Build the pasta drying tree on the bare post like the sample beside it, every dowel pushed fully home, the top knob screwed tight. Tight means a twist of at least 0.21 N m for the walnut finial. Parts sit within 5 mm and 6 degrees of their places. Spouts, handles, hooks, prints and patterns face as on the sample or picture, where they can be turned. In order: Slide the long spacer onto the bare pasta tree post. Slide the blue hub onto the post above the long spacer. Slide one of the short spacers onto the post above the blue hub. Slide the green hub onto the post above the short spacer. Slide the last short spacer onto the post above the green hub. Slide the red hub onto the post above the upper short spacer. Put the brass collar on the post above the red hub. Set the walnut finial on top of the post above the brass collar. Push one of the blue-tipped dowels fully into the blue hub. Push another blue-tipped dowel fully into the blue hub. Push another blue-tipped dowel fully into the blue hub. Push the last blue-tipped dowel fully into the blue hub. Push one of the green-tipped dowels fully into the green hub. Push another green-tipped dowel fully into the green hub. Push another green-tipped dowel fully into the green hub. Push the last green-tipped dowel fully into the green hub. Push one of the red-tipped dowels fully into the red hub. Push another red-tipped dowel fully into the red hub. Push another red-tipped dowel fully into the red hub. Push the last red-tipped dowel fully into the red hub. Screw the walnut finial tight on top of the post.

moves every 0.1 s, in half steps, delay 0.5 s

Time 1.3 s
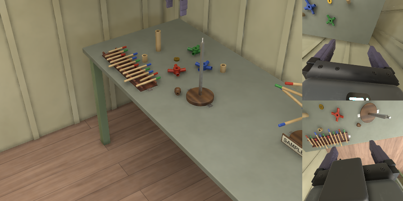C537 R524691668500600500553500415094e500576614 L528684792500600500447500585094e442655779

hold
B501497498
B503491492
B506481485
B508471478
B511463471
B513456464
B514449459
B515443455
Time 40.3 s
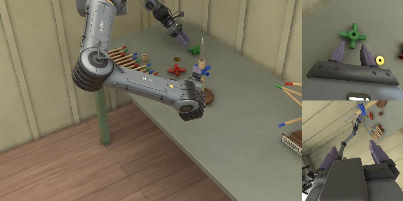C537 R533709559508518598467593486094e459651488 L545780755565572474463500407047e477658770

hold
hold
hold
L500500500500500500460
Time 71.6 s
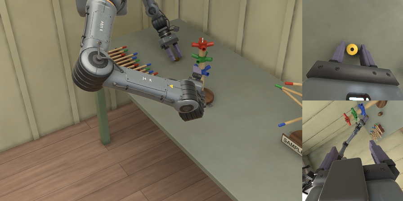C537 R533709558508518598467593486094e459651488 L529789731543577452426500433031e471664768

L506430480499506499500
L513418459497514500500
L522412434496522499500
L527412418496526499500
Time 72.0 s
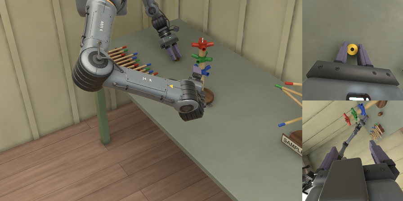C537 R533709558508518598467593486094e459651488 L529787731543577452426500433030e470661769

L525412414494528500500
L525412417496528501500
L524412418496528501500
L525412417494526500500
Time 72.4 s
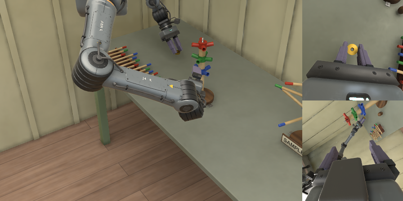C537 R533709559508518598467593486094e459651488 L531771724540576449421499439030e469650774

L524414415494526500500
L522416414496524501500
L521418413496522501500
L520418411497522500500
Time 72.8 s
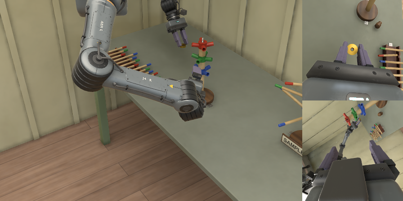C537 R533709559508518598467593486094e459651488 L537752706528574439410498456030e472645775

L521420410499520501500e563516478
L520422408499516501500
L518426404499514499500
L516432404501512499500
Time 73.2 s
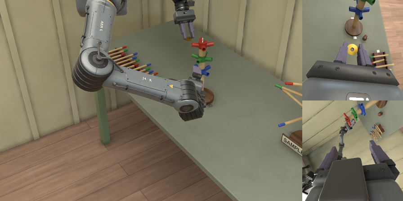C537 R533709559508518598467593486094e459651488 L542733687516572433403497474030e479647773

L514438408503510497500
L515456424506508497500
L514482445509506497500
L512504461509502497500
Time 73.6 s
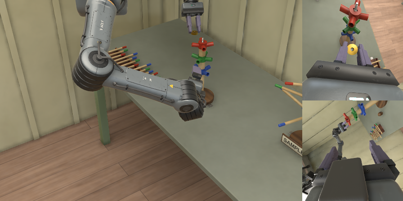C537 R533709559508518598467593486094e460650488 L546715666506572430401496488030e494651767

L509520472506500497500
L506522483504500499500
hold
hold
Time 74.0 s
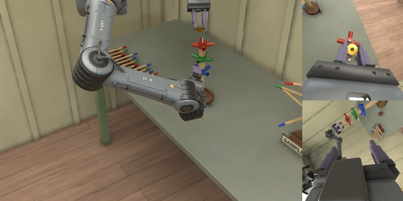C537 R533709558508518598467593486094e459650488 L550704648502574433400498495030e510654756

L501500501
hold
L500504500
L500512500
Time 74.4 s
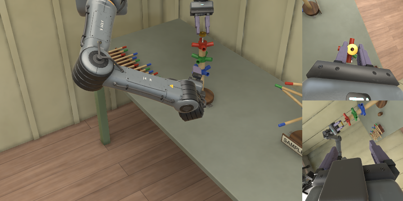C537 R533709558508518598467593486094e459650488 L551707643503577436400500496030e515656752

L500520500
L500524500
L500524500
L500522500
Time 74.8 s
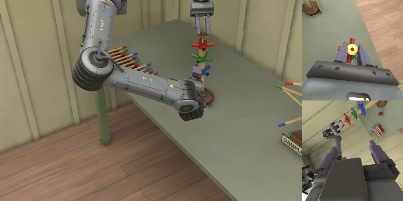C537 R533709558508518598467593486094e459650488 L552707643503577436400500496030e514656752

L501514501
L501506501
hold
L500502500
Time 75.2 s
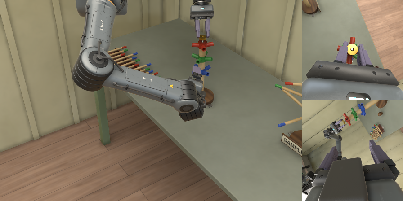C537 R533709558508518598467593486094e459650488 L551712643502577436400500496030e514658751

hold
L500502500500500500524
hold
L500500500
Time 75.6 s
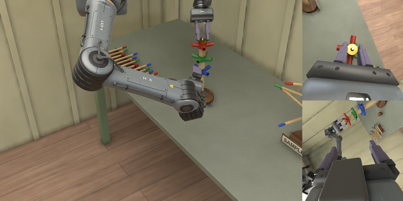C537 R533709559508518598467593486094e459650488 L552714643502577436400500496030e513659751

hold
L501498501
hold
L500488503
L498474507
L501462518500498497500
L501454530502494493500
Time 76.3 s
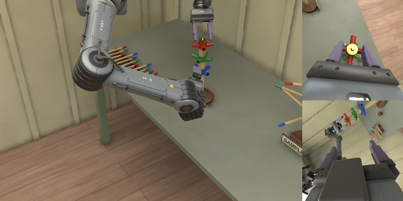C537 R533709558508518598467593486094e459650488 L552714643502577436400500496054e513659751

L495470538499488487500
L491502539493484484500
L481538541485480481500
L468566542475478477500
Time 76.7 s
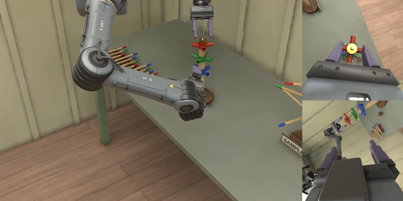C537 R533709558508518598467593486094e459650488 L552709645504577436400501495054e512656753

L458584546471476478500
L457592547468478481500
L460598542472484485500
L461608535478494491500e469528497
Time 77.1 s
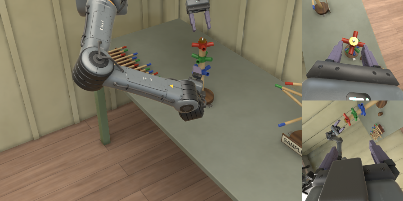C537 R533709558508518598467593486094e459650488 L550709653520572433402512483054e498654764

L460614522483506500500
L463616514490520507500
L466620505496530513500
L466622499500536517500
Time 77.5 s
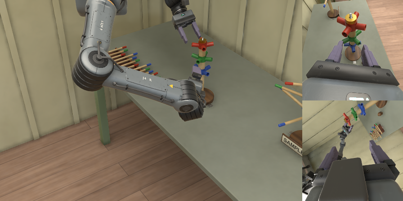C537 R533709559508518598467593486094e459650488 L540731664540550423408519464054e476655771

L469618494504538518500
L473610490505536517500
L482586484505526511500
L492556480503514506500
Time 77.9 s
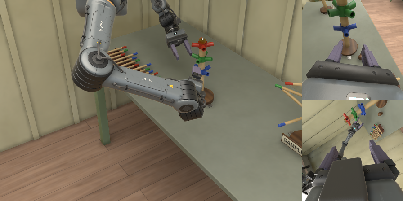C537 R533709559508518598467593486094e459651488 L532754667527546416404512476054e478667765

L496530484
hold
hold
L499500501
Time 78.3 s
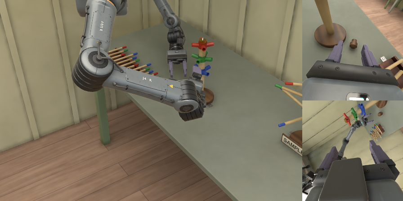C537 R533709558508518598467593486094e459651488 L527777664499549413400501501054e490679752

hold
L500502494
L500506489
L500512480
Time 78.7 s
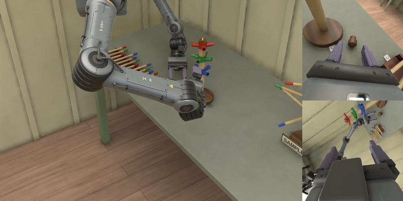C537 R533709559508518598467593486094e459651488 L526781662497550413400500504054e492682749

L499516473e516508482
L498516469e519508479
L500516472
L499516473
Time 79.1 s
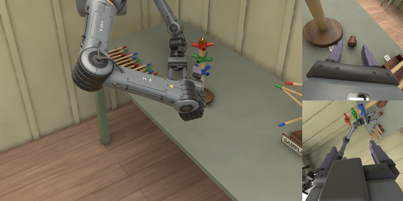C537 R533709559508518598467593486094e459651488 L526782660497550413400500503054e492683748

L498514477
L499508484
hold
hold
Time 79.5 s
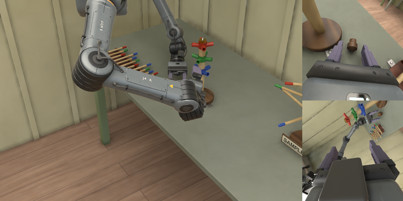C537 R533709559508518598467593486094e459651488 L526785655497550413400500504054e495685744

hold
hold
L501500499500500500460
L500500500500500500460
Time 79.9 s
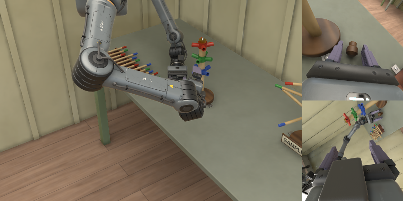C537 R533709558508518598467593486094e459651488 L525788651497550413400500503054e496687741

L500500500500500500460
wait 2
L500500500500500500460
L500500500500500500469
hold
L500492500
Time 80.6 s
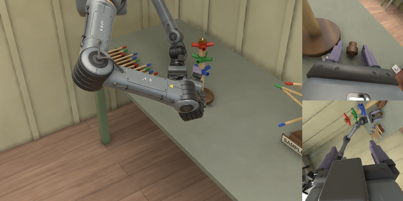C537 R533709559508518598467593486094e459651488 L525788651497550413400500503043e496687741

L500476500
L501456501504498501500
L506434503511494503500
L508420503521488507500e496444557
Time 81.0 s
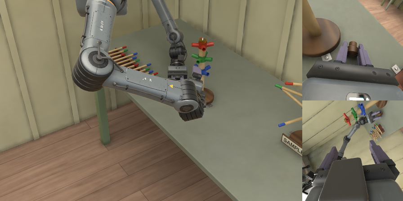C537 R533709558508518598467593486094e459651488 L526788651497550413400500503030e496687741

L511414506535478513500
L513408507544472522500
L513404507545468529500
L511402506543464536500
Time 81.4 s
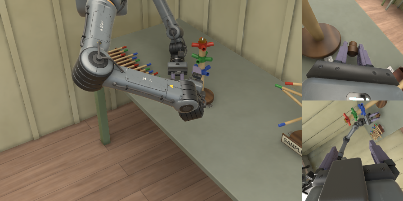C537 R533709558508518598467593486094e459651488 L526778651499554416400499501030e494681748

L510400507539462540500
L510398507535462544500
L508400506532460550500
L507398504527454554500e583450459
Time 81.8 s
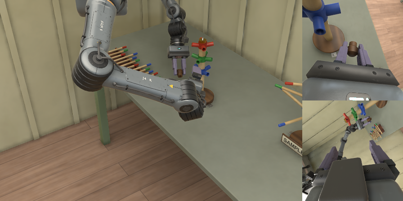C537 R533709559508518598467593486094e459651488 L529755653503579439405484474030e496669757

L507396502522450554500e575424469
L508398500518448555500e564404480
L510400496512446555500e545402489
L514408492512446550500e527424493
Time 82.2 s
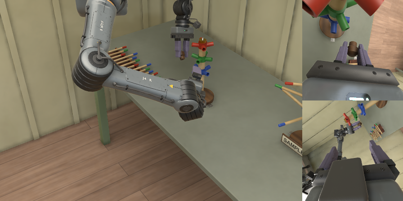C537 R533709559508518598467593486094e459651488 L531735655492590458423467445030e511661752

L520426489512448541500e521444490
L524450488518454530500e524452482
L531476486527462519500e532454464
Re499504501 L536496482532464516500e545456443
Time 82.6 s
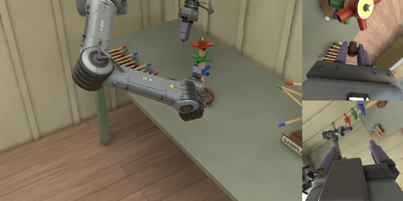C537 R533709558508518598467593486094e460650488 L533713655471588462468454417030e524642748

L540506475537462518500e549446427
L543510472536462520500e548454414
L543514470531464523500e542468417
L536518474521472519500e529484433
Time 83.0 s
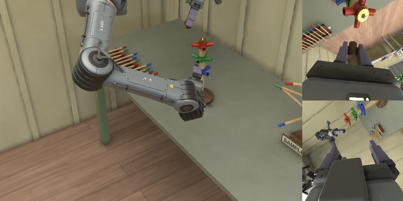C537 R533709559508518598467593486094e460650488 L538701653464586463510464407030e530631744

L526520483511484511500e518496455
L514516492504494504500e507508476
L506508497e502504490
L501502499500500500500e501500499
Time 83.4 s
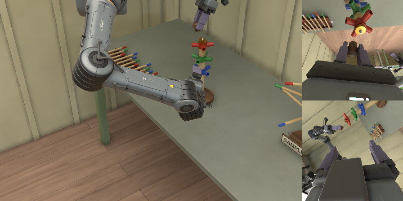C537 R533709558508518598467593486094e459651488 L548704646458587476542495410030e540621726

hold
hold
L499506501
L499516501
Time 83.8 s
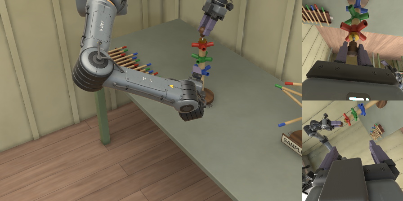C537 R533709558508518598467593486094e459651488 L551707644456587477547500412030e542622720

L500520500
L500516500
L500510500
hold
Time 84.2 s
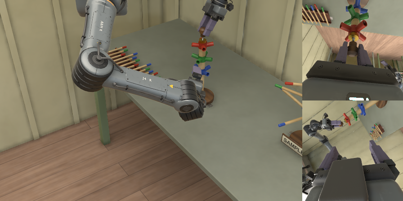C537 R533709558508518598467593486094e459651488 L551707644456587477547500412030e543622719

hold
hold
L500500500
hold
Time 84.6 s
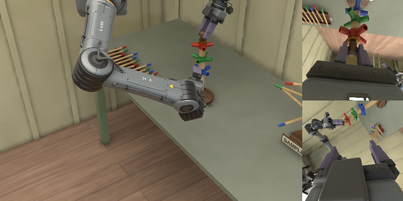C537 R533709558508518598467593486094e459651488 L551710644456587477547500411030e543624719

hold
hold
L500500500500500500518
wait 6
L503492503
L510480507
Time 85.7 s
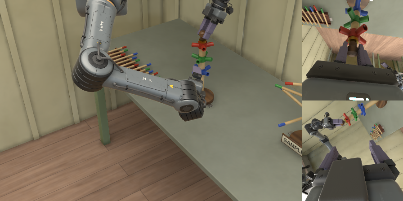C537 R533709559508518598467593486094e459651488 L551710644456587477547500412041e543624719

L520462512
L527448513e497448500
L525452512e496444496
L518468510e497468494
L507484504
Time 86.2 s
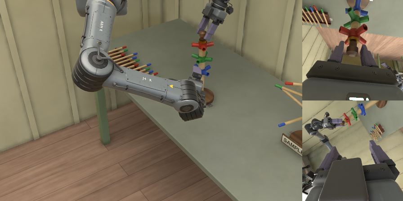C537 R533709558508518598467593486094e459651488 L551709645456587477547500411048e543622719

hold
L500500500
hold
hold
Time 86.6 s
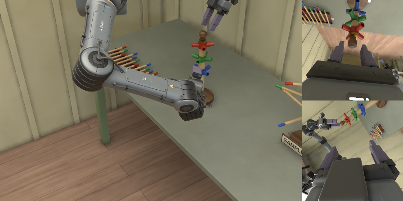C537 R533709559508518598467593486094e459651488 L557700647456587477547500412048e542613719

B497495497
B490484490
B482472483
B476461477
B472454472
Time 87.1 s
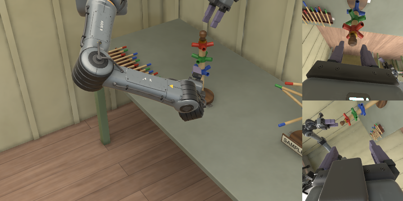C537 R533709558508518598467593486094e459651488 L557698648456587477547500411048e542613719

B469452470
B470453471
B473457474
B478465479
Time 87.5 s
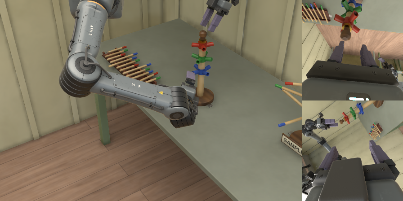C537 R523709544513518598466593487094e446651477 L551698632455587479542500409048e539613703

B485476485
B493489493
hold
hold
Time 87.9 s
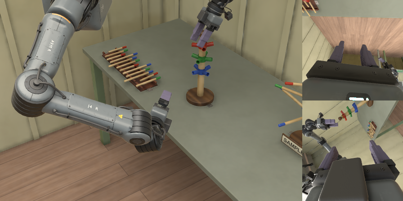C537 R499709514522518596465593490094e419651457 L536698599453587483533500406048e532613674

hold
hold
hold
hold
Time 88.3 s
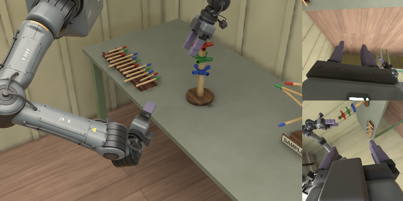C537 R494709508524518595465593491094e410651451 L533698592453587484531500405048e529613665

L493506513500498497479
L483516525501498496500
L470528549502496493500
L457540567500494489500
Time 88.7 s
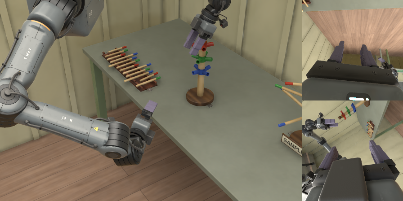C537 R495709509524518595465593491094e411651452 L533698593453587484532500405048e530613666

L448550581500494489500
L446554585502496490500
L448556587500496492500
L448558587502498493500e458522580
